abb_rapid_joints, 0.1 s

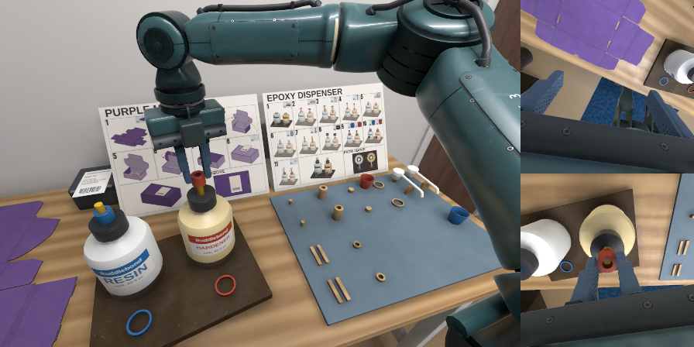R joints 116 16 -102 84 115 -88 58, 469 -30 238, 0 0 -100, 13 -99 0, 24. L joints -19 131 35 70 125 -111 15, 412 442 423, 0 0 -100, 16 -99 0, 110. Torso joints 344. Base. Head -19 36. Camera 112 -28 487, 76 -26 -59, -32 -95 0
T_ROB_R: MoveAbsJ [115.5,15.6,-102.1,83.7,114.8,-88.4,57.6], vmax, fine, tool0;
T_ROB_R: g_MoveTo 24.4;
T_ROB_L: MoveAbsJ [-19.1,131.4,35.2,69.7,124.9,-110.7,15.2], vmax, fine, tool0;
T_ROB_L: g_MoveTo 110.0;
Set_torso [344.1];
Set_base [0.0,0.0,0.0];
Set_head [-18.8,36.5];

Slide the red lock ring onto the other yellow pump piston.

T_ROB_R: MoveAbsJ [115.0,15.8,-102.4,84.1,114.4,-87.8,57.8], vmax, fine, tool0;
T_ROB_R: g_MoveTo 18.5;
Set_head [-18.7,36.4];
